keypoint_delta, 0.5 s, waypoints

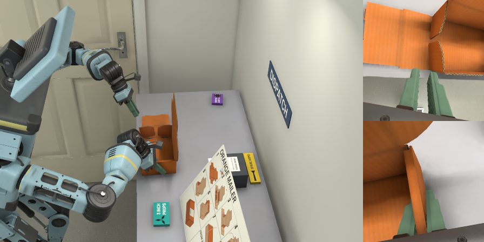R -70 1325 1234, 56 82 5, 9 0 -100, 9. L -189 1245 1489, 47 84 -27, -7 -27 -96, 13. Base. Camera 2200, 0 65 76, 100 0 0

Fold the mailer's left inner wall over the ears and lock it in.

R509502455502499489500499507 L500501500500500500500500500 B500500500
